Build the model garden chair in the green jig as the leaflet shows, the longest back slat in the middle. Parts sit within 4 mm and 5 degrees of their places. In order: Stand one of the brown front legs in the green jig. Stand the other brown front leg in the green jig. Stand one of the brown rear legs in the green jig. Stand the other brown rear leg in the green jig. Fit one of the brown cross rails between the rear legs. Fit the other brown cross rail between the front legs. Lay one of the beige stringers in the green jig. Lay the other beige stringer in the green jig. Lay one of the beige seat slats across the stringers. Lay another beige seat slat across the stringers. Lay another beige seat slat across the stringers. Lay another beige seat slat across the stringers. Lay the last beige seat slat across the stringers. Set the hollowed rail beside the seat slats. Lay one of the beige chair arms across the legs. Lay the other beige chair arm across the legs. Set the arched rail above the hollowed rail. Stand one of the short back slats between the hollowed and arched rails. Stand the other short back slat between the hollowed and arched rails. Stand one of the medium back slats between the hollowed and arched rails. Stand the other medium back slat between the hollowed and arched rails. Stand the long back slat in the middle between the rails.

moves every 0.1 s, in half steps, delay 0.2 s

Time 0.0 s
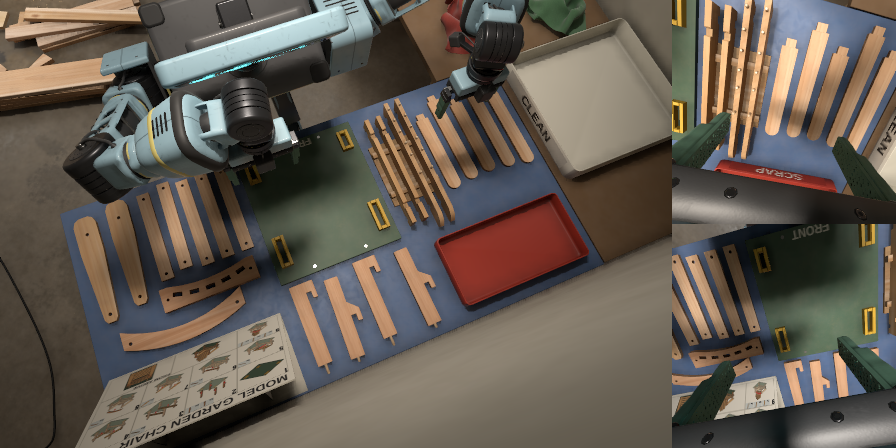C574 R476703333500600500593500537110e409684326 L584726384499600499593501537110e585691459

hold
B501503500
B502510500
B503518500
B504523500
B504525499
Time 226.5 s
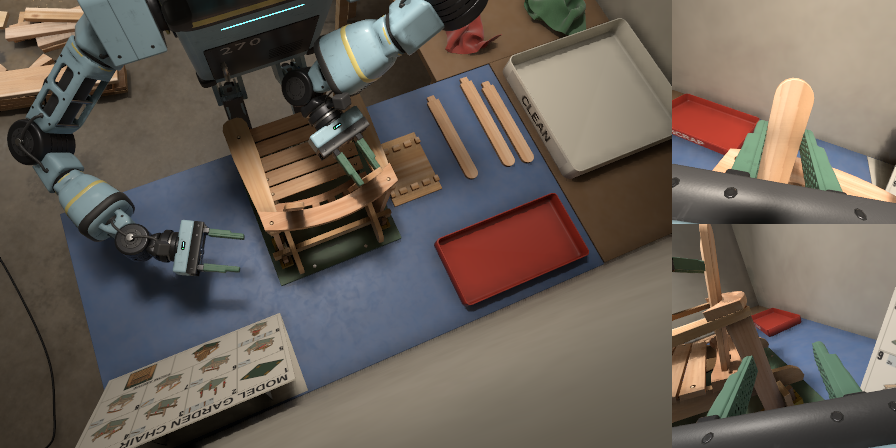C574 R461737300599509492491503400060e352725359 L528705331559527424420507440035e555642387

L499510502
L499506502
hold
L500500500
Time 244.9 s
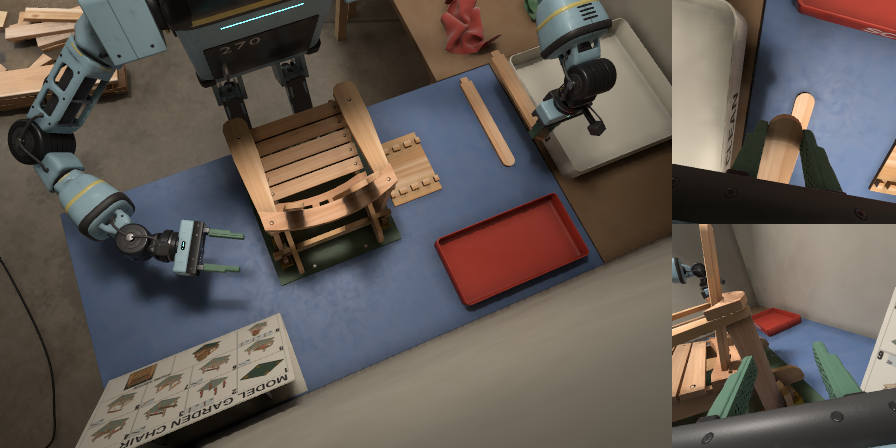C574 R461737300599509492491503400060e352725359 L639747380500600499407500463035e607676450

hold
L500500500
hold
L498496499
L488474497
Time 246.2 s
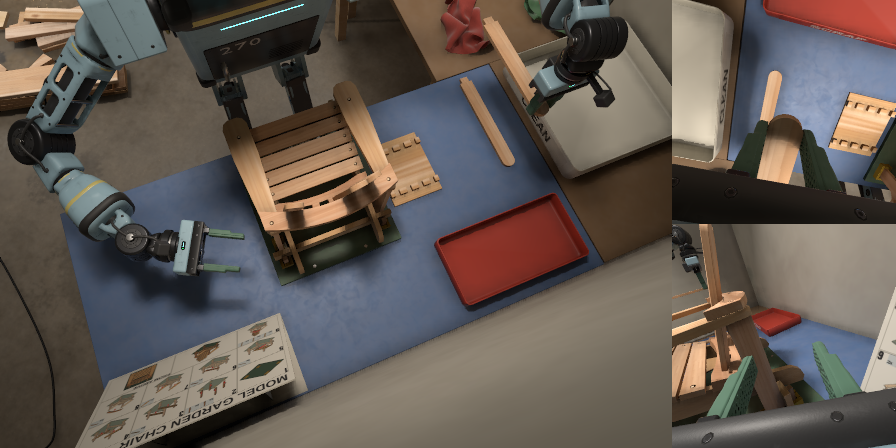C574 R461737300599509492491503400060e352725359 L622714377500600499407500463035e606666452

L407434464499500502500e485458462
L402438460496500500500e483458463
L401446457490500498500e482462465
L399450452480502496500e483466473
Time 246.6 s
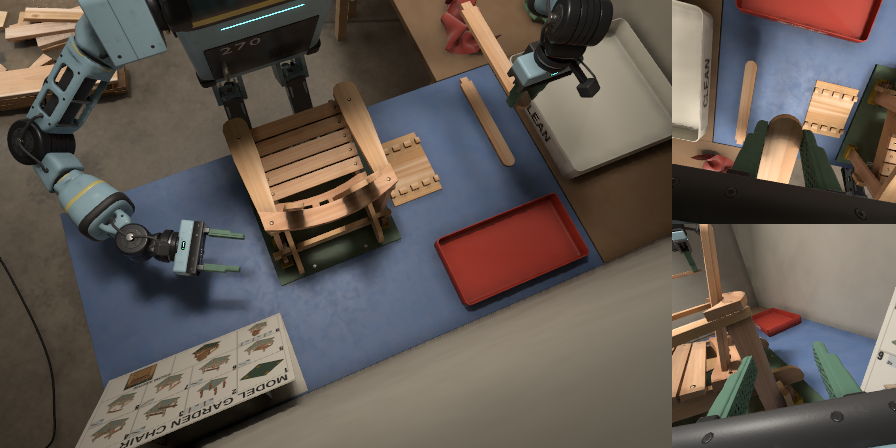C574 R461736300599509492491503400060e352725359 L600694370500600499407500463035e603657446

L398454447468504493500e485470483
L397458445463504491500e486476481
L395462444459504490500e487484473
L396466442459504490500
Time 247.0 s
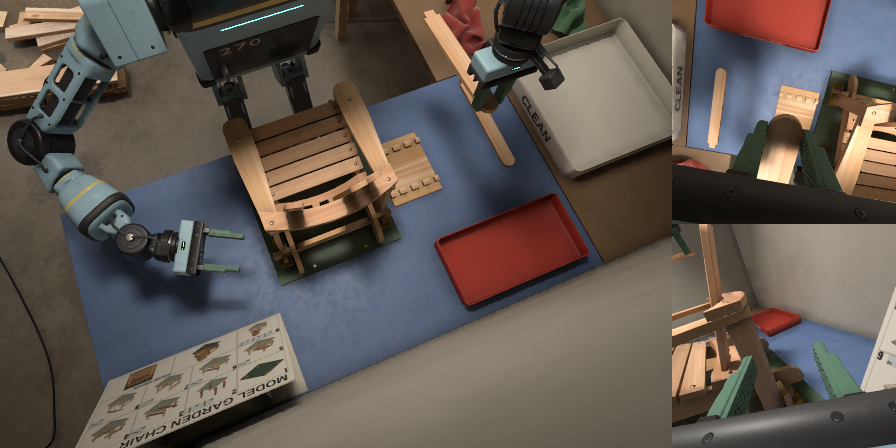C574 R461737300599508492491503400060e352725359 L578683360504599484407498464035e599650439

L394468441457504489500
L392470441458504487500e473480446
L392472441458504487500
L392478441459502490500
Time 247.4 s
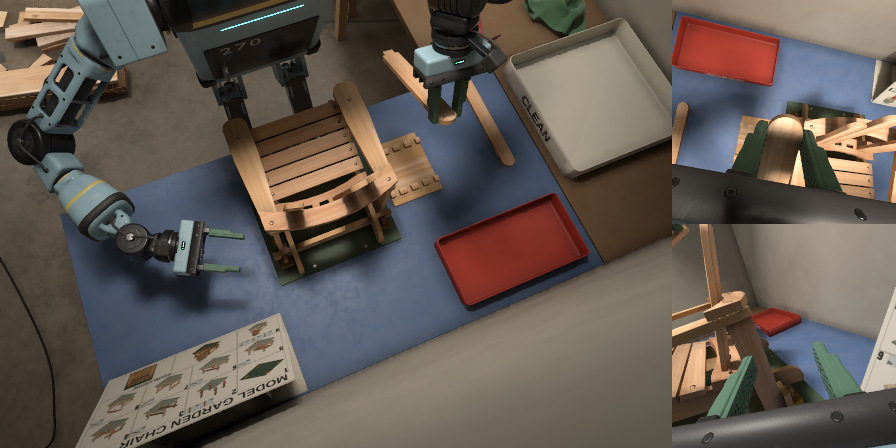C574 R461737300599509492491503400060e352725359 L555676348511588455406495467035e595644432

L392480443457502489500
L391484444458504487500e431462431
L393490445459504485500e420466426
L393500445459502485500e410476420
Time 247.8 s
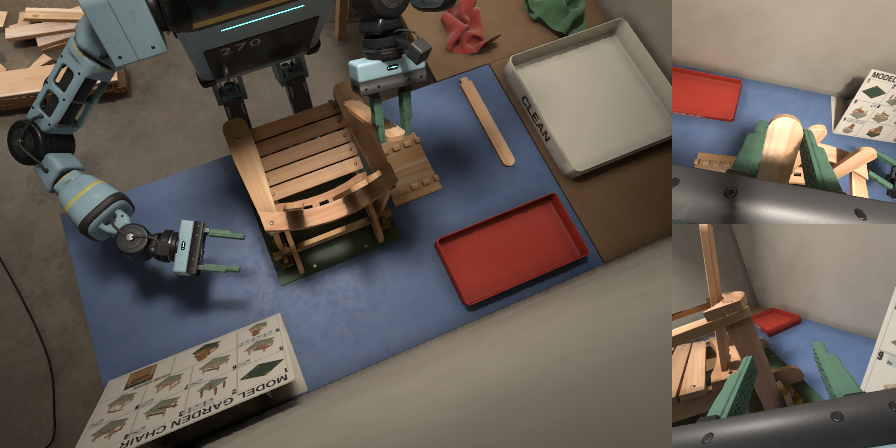C574 R461737300599509492491503400060e352725359 L531670335518568429405494470035e585639417

L398516449460502486500e404492417
L422542459466502488500e418512425
L450566469473500491500e440528434
L482566475484500496500e462526456
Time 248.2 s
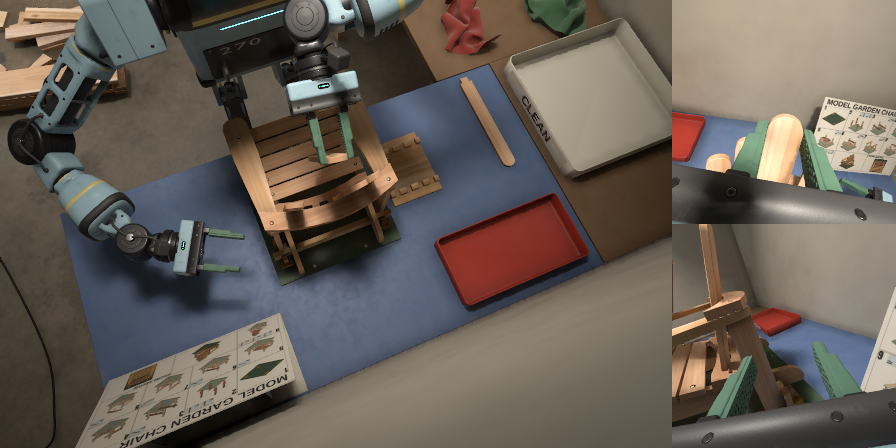C574 R461737300599509492491503400060e352725359 L507671323522541412404496474035e565633400

L501554481493500497500e481516477
L506532490e493508491
hold
L500500500
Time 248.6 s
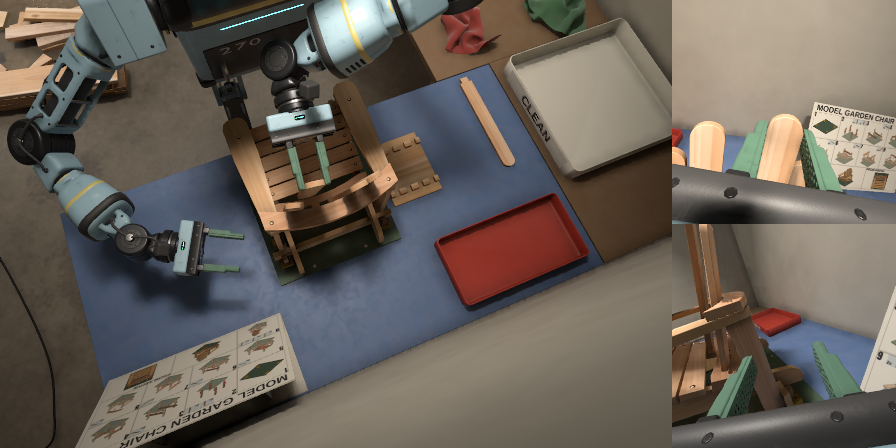C574 R461737300599509492491503400060e352725359 L501684318524528407403496474035e555638390

hold
L501500498
L504502491
L507506483499500502500
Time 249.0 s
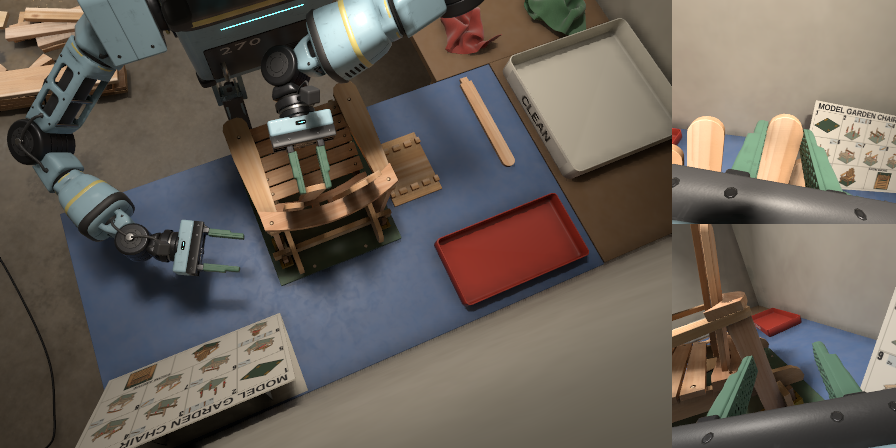C574 R461737300599509492491503400060e352725359 L501685317524528407403497474035e555639390

L508508481
L504508484
L501508492
L498510499
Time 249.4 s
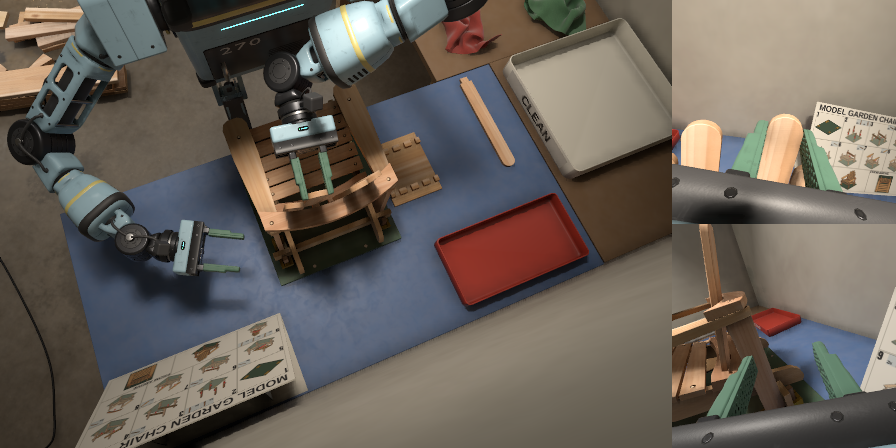C574 R461737300599509492491503400060e352725359 L502686314524527407404496474035e556640389

L499510502
L499508502
L499510502
L498510504
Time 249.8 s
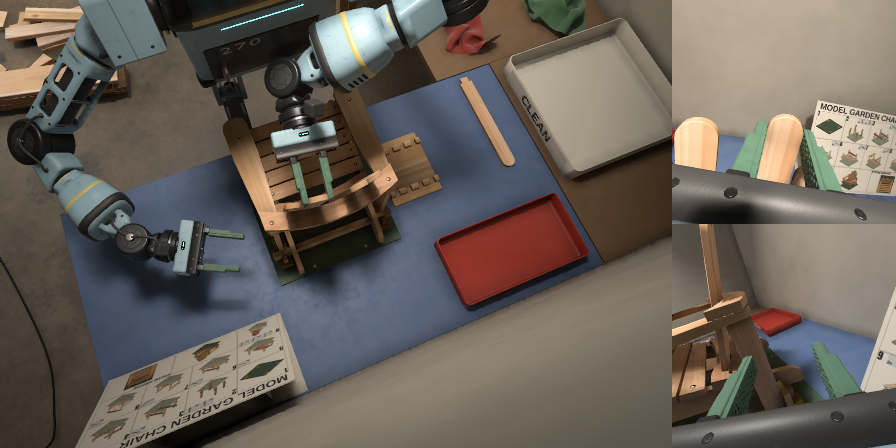C574 R461737300599509492491503400060e352725359 L502689313524527407404496474035e556642388

L499506502
hold
hold
L499506502
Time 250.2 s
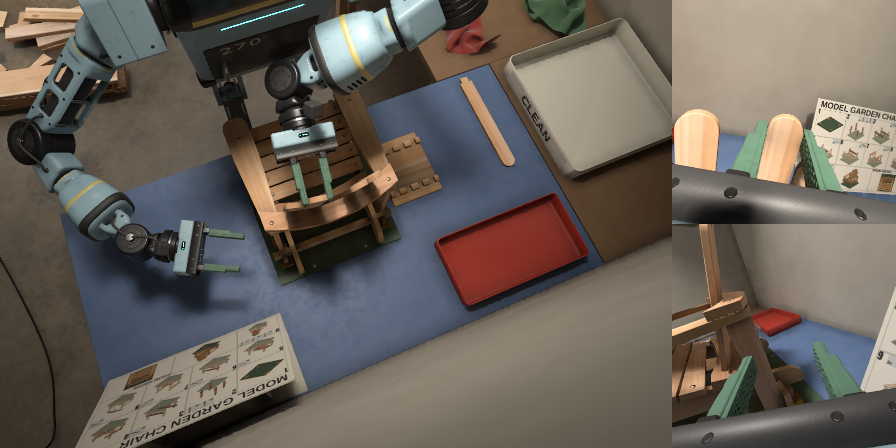C574 R461737300599509492491503400060e352725359 L502690314524527407403496474035e555643387

L498510504
L498512504e494500498
L499510502
L499506502
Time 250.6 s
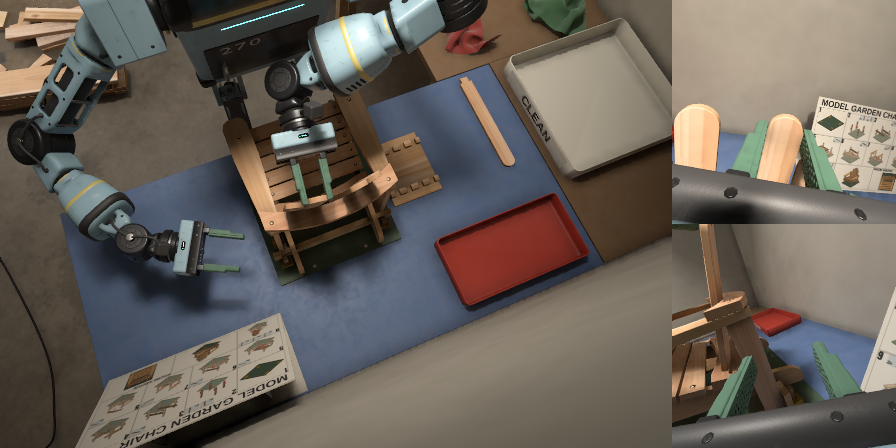C574 R461737300599509492491503400060e352725359 L502692314524527407404496474035e555643387

L499502502500500500514
L500500500500500500511
L500500500
hold
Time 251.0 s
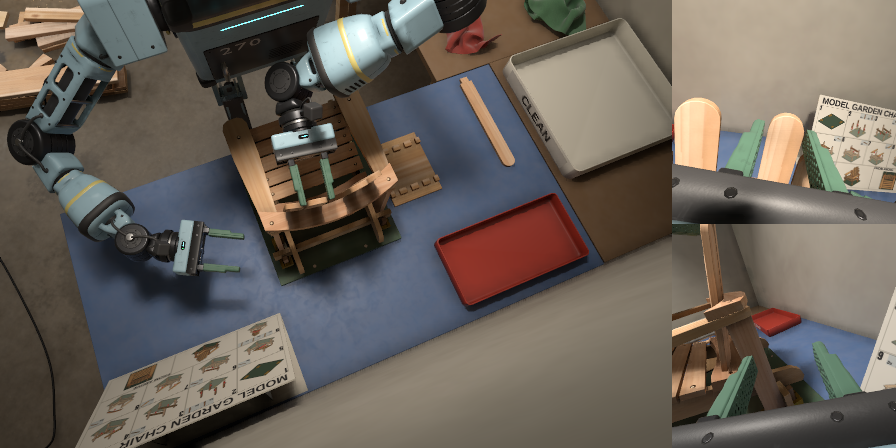C574 R461737300599509492491503400060e352725359 L502693314524527407404496474047e555643386

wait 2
L499478508
L499460517
L512460529
L528472537e533474535
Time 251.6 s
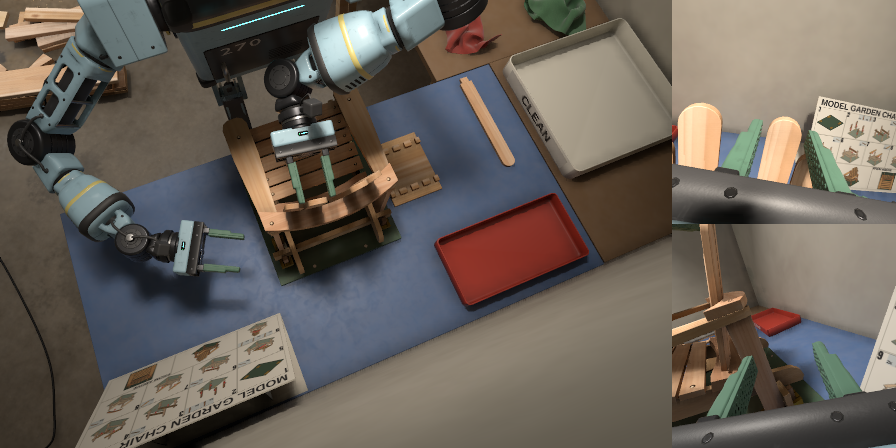C574 R461737300599509492491503400060e352725359 L502690316524527407404496474046e555642387

L550494547506500502500e552484543
L569518554513500505504e572498551
L583538560525500508500e586508565
L590550561535498510500e592516577
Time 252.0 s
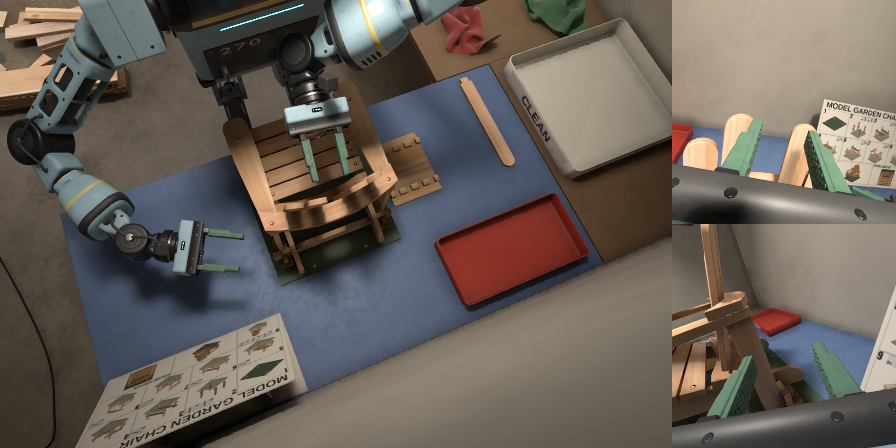C574 R460736300599508492491503400060e352725359 L510686325523530408403496474048e562638394

L592556560540498512500e591526585
L590560559542498513500e585532589
L592562555542498513500e571534590
L594566551542496513500e562540586
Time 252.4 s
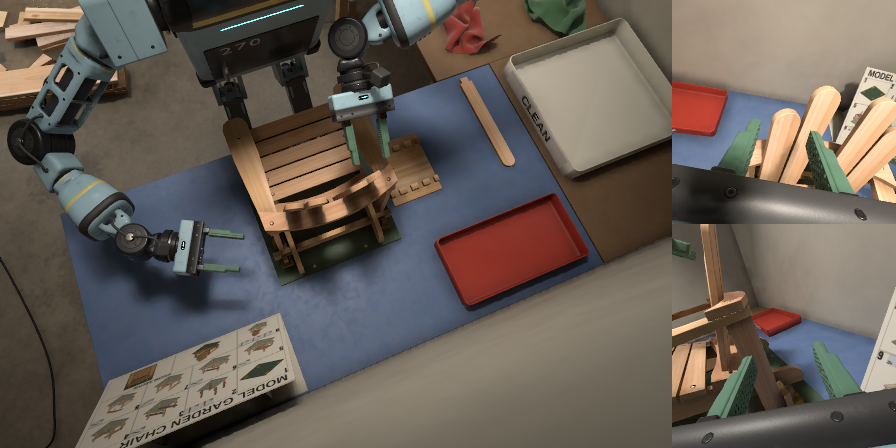C574 R461736300599509492491503400060e352725359 L530697338521555419404495472050e582641411

L591566546542496513500e551542577
L593568542542498513500
L594570539542498513500e537558556
L593572536543496511500e528558537
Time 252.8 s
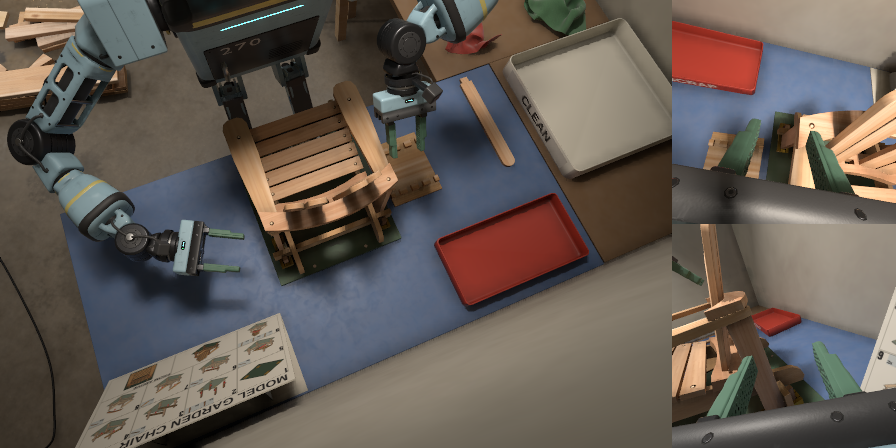C574 R461737300599509492491503400060e352725359 L550711349515580441405495469050e597650429

L593570532541496510500e518544525
L593570532543498511500e510528513
L593568532541498510500
L595570532539498510500
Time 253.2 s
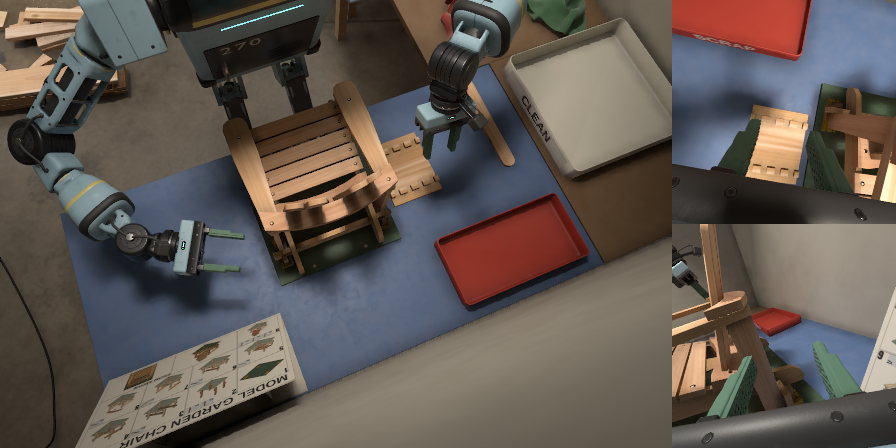C574 R461737300599509492491503400060e352725359 L571727356507595470406496465050e603662439

L596566531533498509500
L594562528524498505500
L596562529e508540512
L596562529503500499500
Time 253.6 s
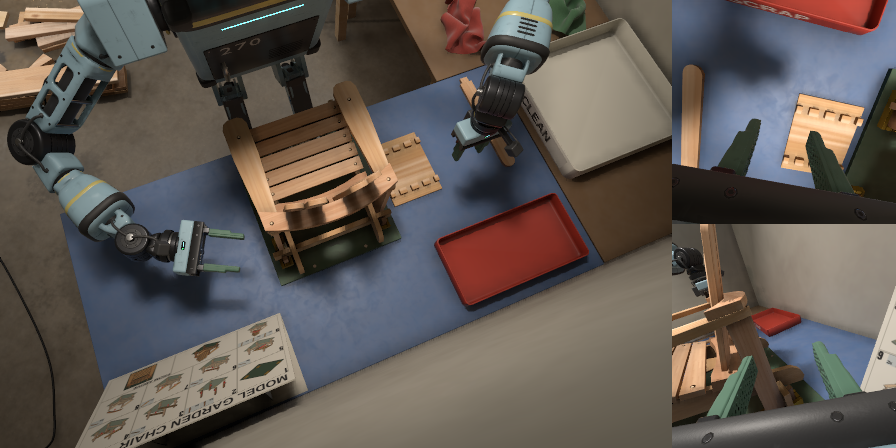C574 R461737300599509492491503400060e352725359 L589740362500600494407498464050e605668439

L596562529
L595560526
L592564529
L586562527
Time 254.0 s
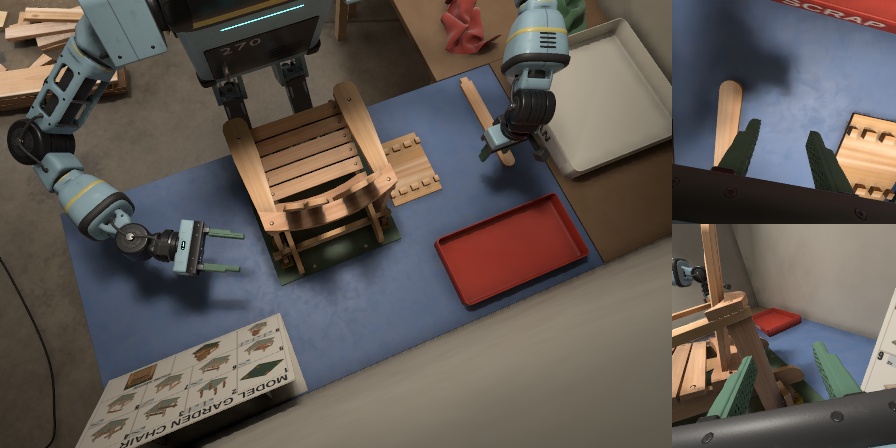C574 R461736300599509492491503400060e352725359 L613756369499600499407499463050e606676442

L565552520500500500500
L542540513
L519522506
hold
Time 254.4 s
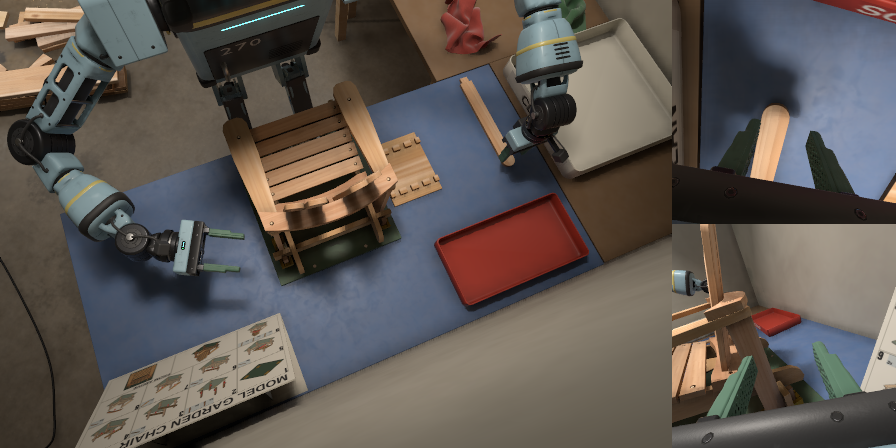C574 R461737300599509492491503400060e352725359 L630768374499600499407499463050e606682441

L501500498
hold
L500500500
L500502500
L500512500
L498524499
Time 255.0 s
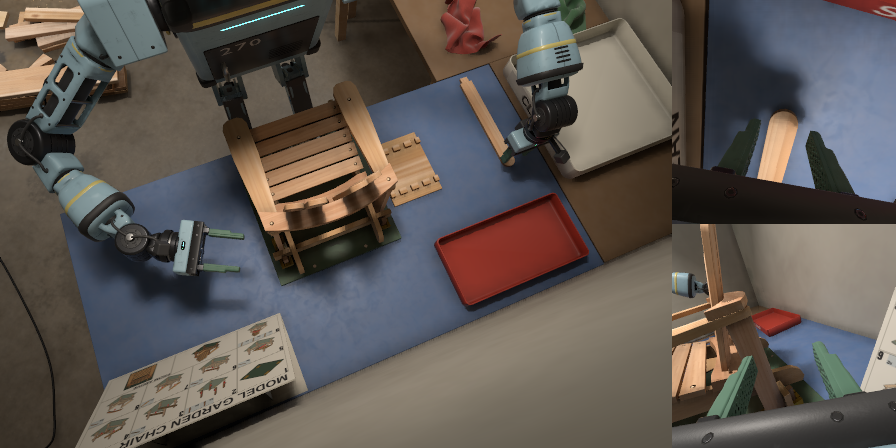C574 R461737300599509492491503400060e352725359 L631770374499600499407499463050e606684440

L498530499501500498500e497504486
L498528499
L499524497
L502524501
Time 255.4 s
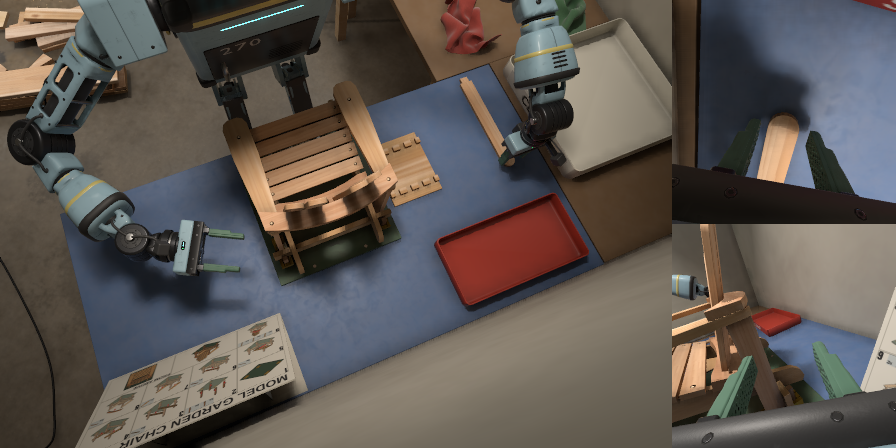C574 R461737300599509492491503400060e352725359 L631775374500600499407500463050e606685439

hold
L500504500
L498500499
L498500499500500500460
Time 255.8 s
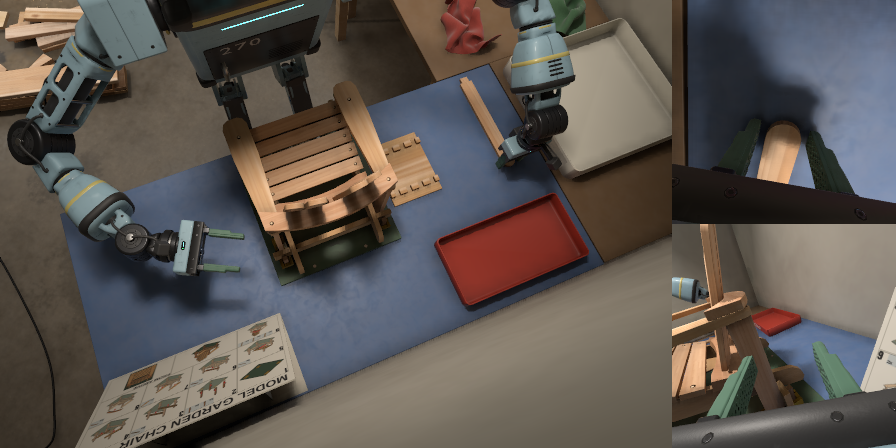C574 R461737300599509492491503400060e352725359 L631779374500600500407500463050e606686437

L500500500500500500460
L500500500500500500460
hold
L500490500
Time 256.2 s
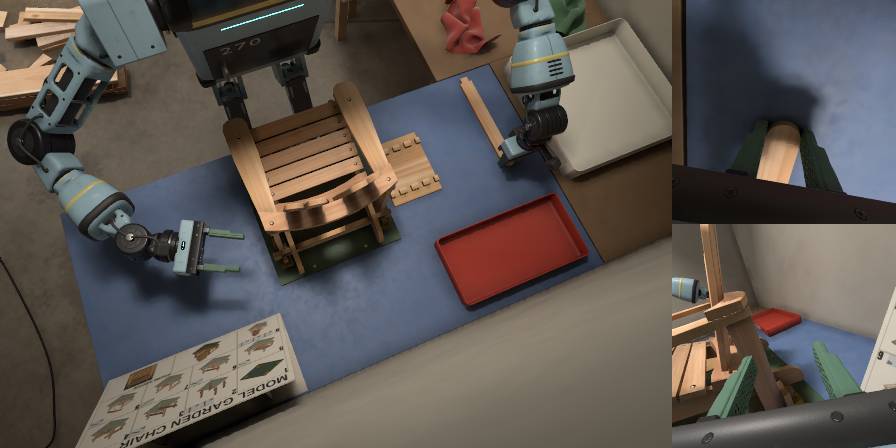C574 R461737300599509492491503400060e352725359 L631779374500600499407500463035e606686437

L499470502
L491448501
L479430498
L468416498
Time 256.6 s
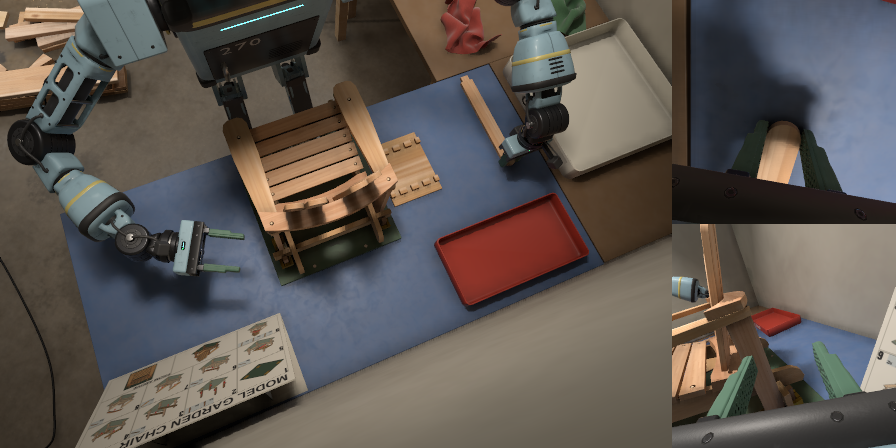C574 R461737300599509492491503400060e352725359 L631778374500600499407500463035e606685438

L458410498
L451412497501500503500
L450416495e499470517
L457426495e498470510
